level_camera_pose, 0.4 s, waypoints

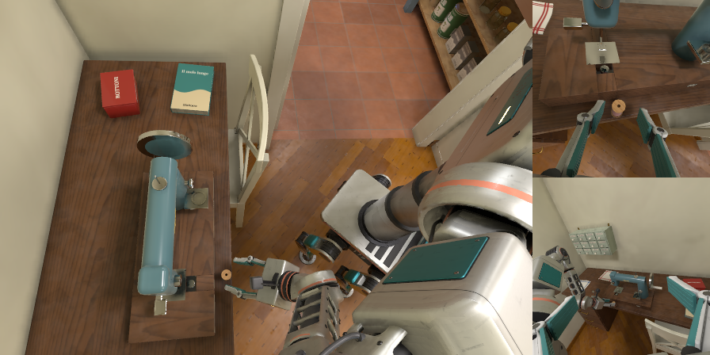R 311 243 477, -79 35 -50, -53 2 85, 144. L 8 836 68, -63 75 18, 28 0 96, 59. Camera 918, 9 92 38, 99 -10 0
R578561369421535450447502585144 L502709267437575518528500596059

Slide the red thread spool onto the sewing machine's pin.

L497719267437575518528500596044
